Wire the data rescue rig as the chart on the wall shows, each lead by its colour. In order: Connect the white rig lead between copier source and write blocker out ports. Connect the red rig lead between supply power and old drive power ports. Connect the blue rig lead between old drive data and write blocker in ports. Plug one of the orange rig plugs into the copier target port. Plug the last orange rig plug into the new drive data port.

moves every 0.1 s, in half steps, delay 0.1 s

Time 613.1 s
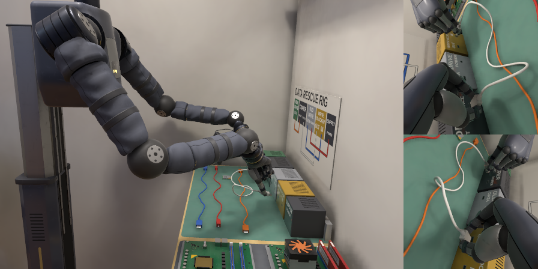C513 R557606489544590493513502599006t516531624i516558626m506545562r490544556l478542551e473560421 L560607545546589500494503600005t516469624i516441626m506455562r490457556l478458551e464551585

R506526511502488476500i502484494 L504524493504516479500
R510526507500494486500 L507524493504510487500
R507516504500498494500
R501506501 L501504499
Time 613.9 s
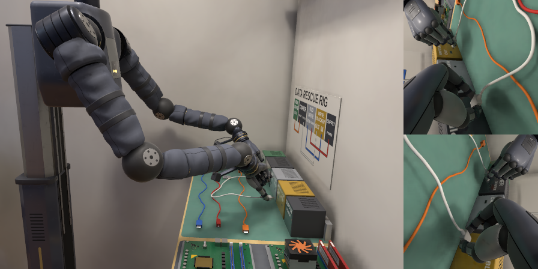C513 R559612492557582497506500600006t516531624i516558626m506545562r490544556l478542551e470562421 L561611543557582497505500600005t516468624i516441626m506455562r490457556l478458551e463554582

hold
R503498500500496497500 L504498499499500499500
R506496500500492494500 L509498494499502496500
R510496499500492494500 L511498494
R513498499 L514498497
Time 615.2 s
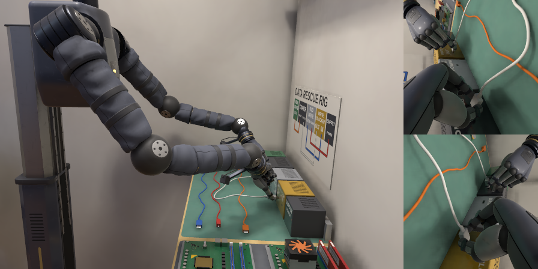C513 R563611492559580504494500600004t519533624i517560627m506545562r490544556l478542551e476558421 L566611542557581492513501599005t518468624i516441626m506455562r490457556l478458551e470551577

R513502496t498528488i507465482 Lt500470487i505532484
Rt497528488
hold
hold
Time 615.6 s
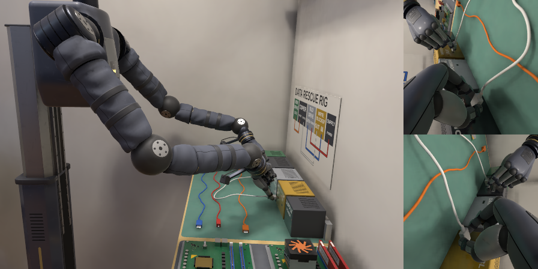C513 R563611492559580504494500600004t519534624i516560626m506545562r490544556l478542551e477558421 L566611542557581492513501599004t518467624i517441626m506455562r490457556l478458551e470551577

R507502496 L507502499500496500500
R506502494 L504500499
R510502493500496500500 L508502500501502499500
R517502492500490500500t497527488 L517502500501508499500
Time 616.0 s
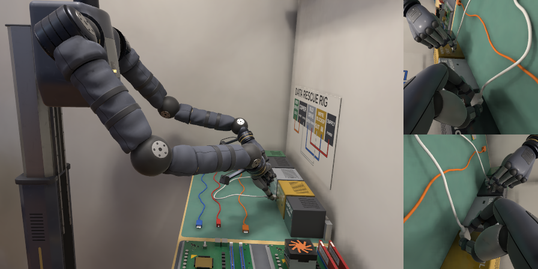C513 R563611492559580504494500600004t519534624i516560626m506545562r490544556l478542551e476558420 L566611542557582493512501599004t518467624i516441626m506455562r490457556l478458551e469552578

R523502492499490499500 L523502500499510499500
R527502490499490499500 L525500500499510499500
R533502490501490499500t495526489 L531502500501510499500t498471488
R537504489501492499500 L534502500501510499500
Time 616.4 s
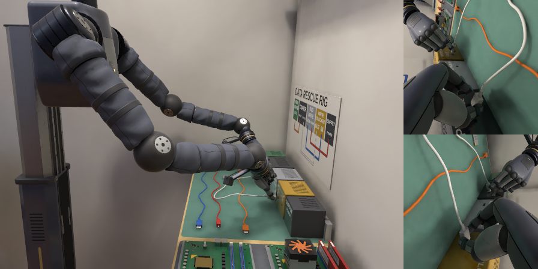C513 R564611492559581509485500599003t521535623i516560627m506545562r490544556l478542551e479556421 L567611543557582488519501598004t519467624i517441626m506455562r490457556l478458551e473550575

R535506488499496499500t498526489i507465483 L531502500t499471488
R530506487
R516510493500506500500 L518506499499492499500
R503508497500512500500 L510504499500488497500
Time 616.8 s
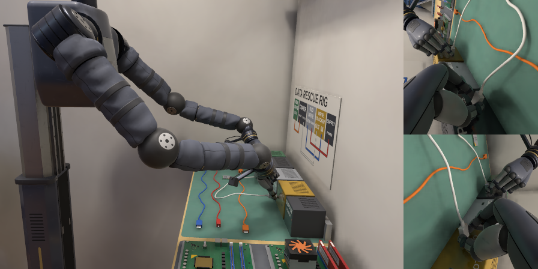C513 R566610491559580511482500598001t524537622i515562627m506545562r490544556l478542551e481554422 L568611543556582487522501597003t523465623i517440626m506455562r490457556l478458551e477547573

R501506496499510499500 L507502499500490497500
hold
hold
hold
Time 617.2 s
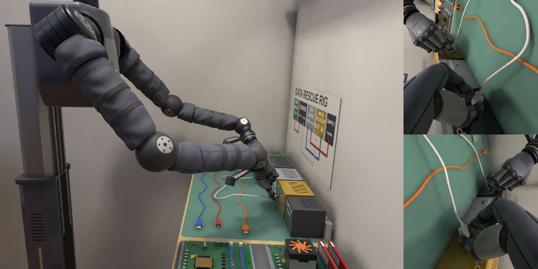C513 R565610492560580508487500599002t523537623i515562627m506545562r490544556l478542551e479556421 L568611543557581489517501598003t522466624i516440626m506455562r490457556l478458551e473550576

hold
hold
hold
hold
hold
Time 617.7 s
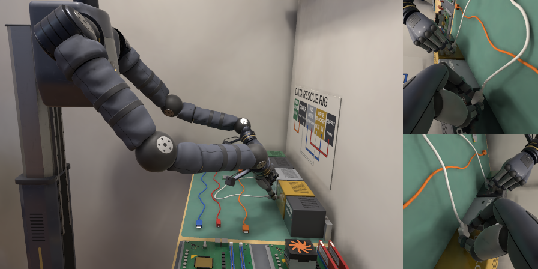C513 R565610491560580508487500599002t523537623i515562627m506545562r490544556l478542551e479556421 L568611543557581489517501598003t522466624i516440626m506455562r490457556l478458551e473550576

hold
Rt498526488i507465483
hold
hold
Lt499472488
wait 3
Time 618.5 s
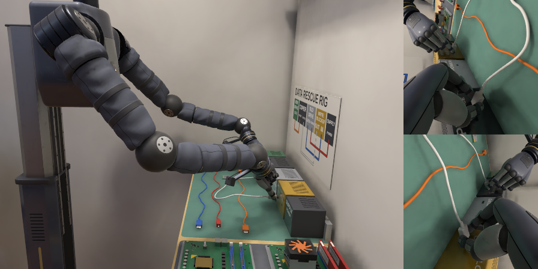C513 R565610492560580508487500599002t522536623i515562627m506545562r490544556l478542551e479556421 L568611543557581489517501598003t522466624i516440626m506455562r490457556l478458551e473550576

hold
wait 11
Rt499526488
hold
hold
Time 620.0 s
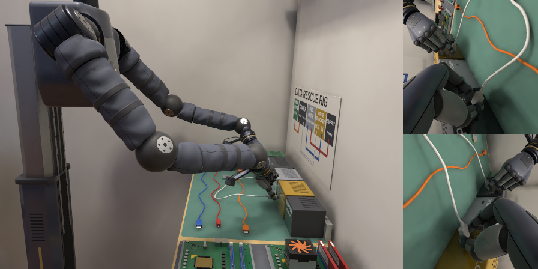C513 R565610492560580508487500599002t522536623i515562627m506545562r490544556l478542551e479556421 L568611543557581489517501598003t522466624i516440626m506455562r490457556l478458551e473550576

hold
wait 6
Rt500527488i507466484
hold
hold
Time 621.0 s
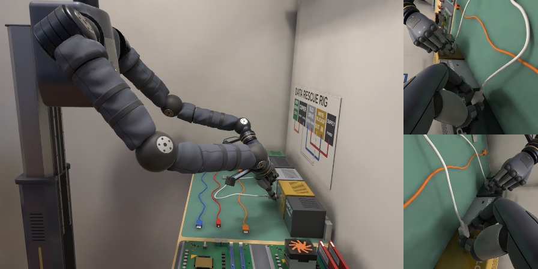C513 R565610492560580508487500599002t522536623i515562627m506545562r490544556l478542551e479556421 L568611543557581489517501598003t522466624i516440626m506455562r490457556l478458551e473550576

hold
hold
hold
hold
R504504493500488500500
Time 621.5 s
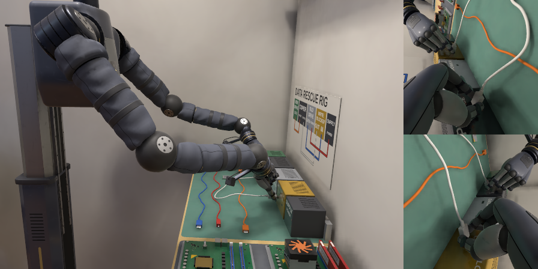C513 R565610492560580508487500599002t523537623i515562627m506545562r490544556l478542551e479556421 L568611543557581489517501598003t522466624i516440626m506455562r490457556l478458551e473550576

R504502490500474500500
R513502490500478500500
R518502493500486500500
R521502493500490500500 Lt500472487
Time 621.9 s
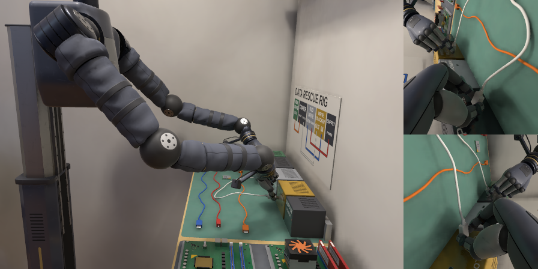C513 R566610491558580516474499596000t527538623i515562627m506545562r490544556l478542551e481554421 L568611543557581490517500598003t522466624i516440626m506455562r490457556l478458551e473550576

R524502490500492500500
R524506490500494500500t492522490
hold
R517506492499500499500t488518491i507465483
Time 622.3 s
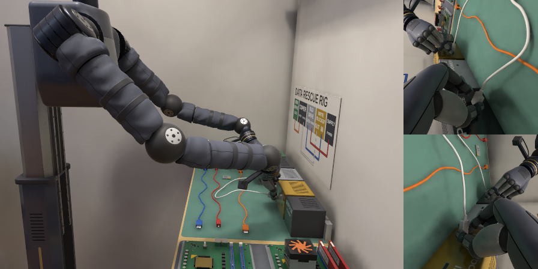C513 R567610491556580521467499595000t532543621i515562627m506545562r490544556l478542551e484551424 L568611543557581489517500598003t522466623i516440626m506455562r490457556l478458551e473550575

hold
R510508493499504499500t486518492
R504508496499508499500
hold
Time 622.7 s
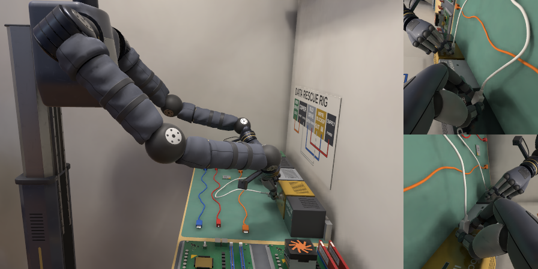C513 R567610491557580520469499595000t531542620i515562627m506545562r490544556l478542551e484551424 L568611543557581489517501598003t522466623i516440626m506455562r490457556l478458551e473550575

R506506494
hold
R509506494t486520491i507464483
hold
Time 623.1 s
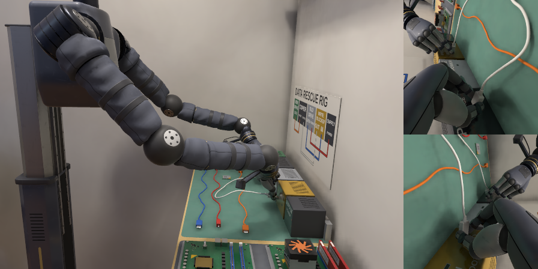C513 R567610491557580519470499595000t530541621i515561627m506545562r490544556l478542551e483552423 L568611543557581489517501598003t522466623i516440626m506455562r490457556l478458551e473550575

R509506494499504501500
R503506497499514501500t485520491i507464482
R494506500499526501500e483512477
R489506503499530501500
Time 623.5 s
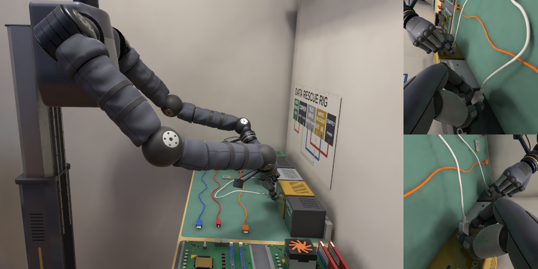C513 R566610491558580514477500597000t528539622i515562627m506545562r490544556l478542551e482553422 L568611543557581489517501598003t523466623i516440626m506455562r490457556l478458551e473550575

R486502506500530503500t489524489
R484502507500530503500t492519492i505471487
R486500506500530503500t496512496i504480493
R491502506500518503500t501513496i503482494
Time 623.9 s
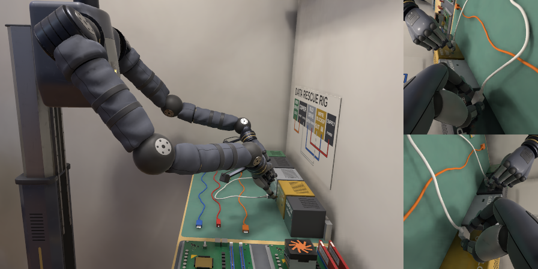C513 R563611491558581500499500600004t513534624i517560627m506545562r490544556l478542551e478556419 L568611543557581489517501598003t523466623i516440626m506455562r490457556l478458551e473550576

R499502501t505515495i501483494
R503502500500502500500t506516495i500484495
hold
Rt505517495
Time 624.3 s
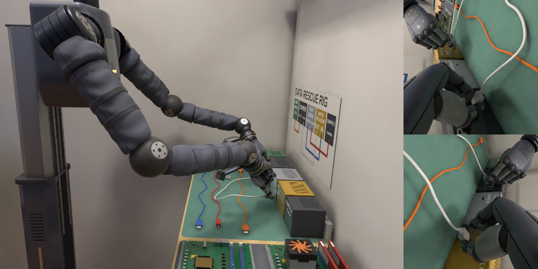C513 R562610492558582497505500600005t516532624i516560627m506545562r490544556l478542551e475558419 L568611542557581489517500598003t523466623i516440626m506455562r490457556l478458551e473550576

hold
hold
R504504499
hold
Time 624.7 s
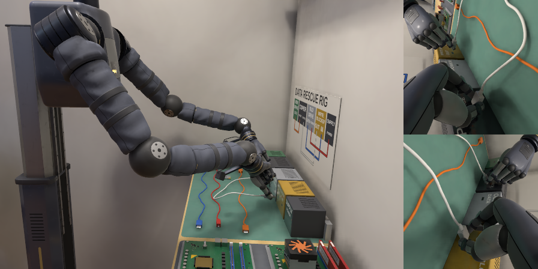C513 R562610492558582497505500600004t519533624i516561627m506545562r490544556l478542551e475558419 L568611543557581489517500598003t523466623i516440626m506455562r490457556l478458551e473550576

hold
Rt502515494
hold
hold
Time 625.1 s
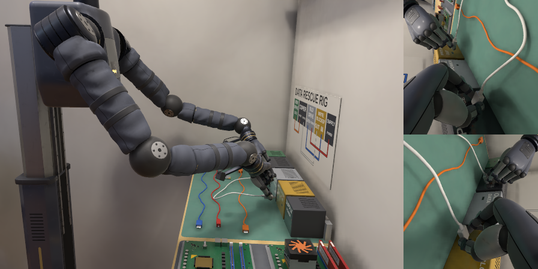C513 R562610492558582497505500600004t520534624i516561627m506545562r490544556l478542551e476558420 L568611543557581489517501598003t523466623i516440626m506455562r490457556l478458551e473550576

hold
hold
R503504500499492496500
R503504500496486490500
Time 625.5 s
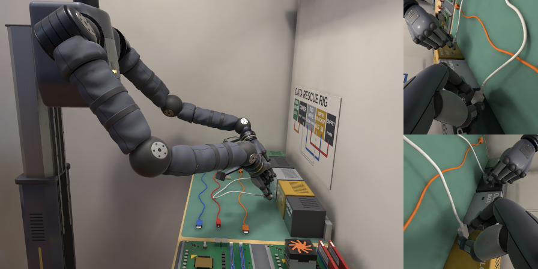C513 R562610492558582498504500600004t522534623i515561627m506545562r490544556l478542551e476558420 L568611543557581489517501598003t523466623i516440626m506455562r490457556l478458551e473550576

R504504499494484489500
R504502499496486490500
R507502499499492496500i503484494
R510502499
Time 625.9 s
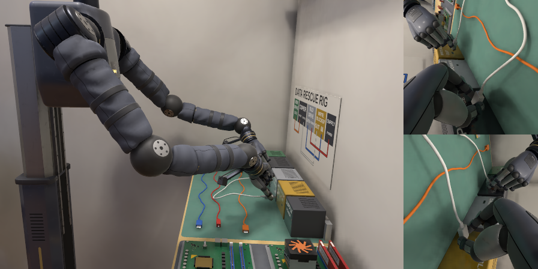C513 R563611492564577501494503600004t522534623i515561627m506545562r490544556l478542551e477557417 L568611542557581489517501598003t523466623i516440626m506455562r490457556l478458551e473550576

R508502500500498500500
hold
hold
hold
R504502499501486501500
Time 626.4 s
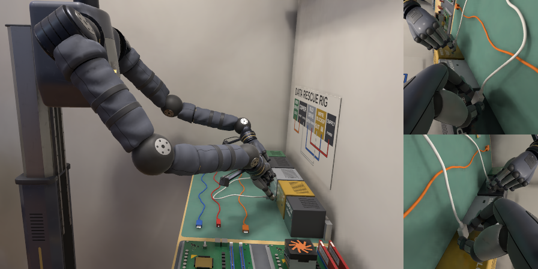C513 R564611492564577502493503600004t522534623i516561627m506545562r490544556l478542551e478556418 L568611542557581489517501598003t523466623i516440626m506455562r490457556l478458551e473550576

R506502497501476501500
R510500496501482501500t501516494i502482494
R510500499t500514496i502484495
R511502500500496500500i502484495
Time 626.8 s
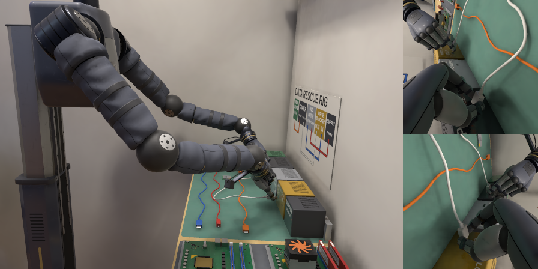C513 R565611491563577510481502598004t523534623i516561627m506545562r490544556l478542551e480554417 L568611542557581489517500598003t523466623i516440626m506455562r490457556l478458551e473550576

R513502499500494500500
R516502496500492500500
R520502494500492500500t498516494i503480493
Rt497518493i504477492
